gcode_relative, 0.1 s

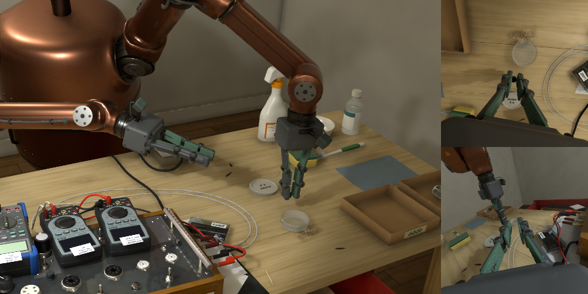R 435 516 937, 7 98 -17, 100 -7 0, 18. L 375 720 858, 0 0 -100, 56 -83 0, 13. Camera 1719 836 1659, -86 -19 -47, -25 97 7

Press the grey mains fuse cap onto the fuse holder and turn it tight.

T2 G91 G1 X15.6 Y-8.1 Z10.4 A0.1 B0.0 C-4.0 S0.0
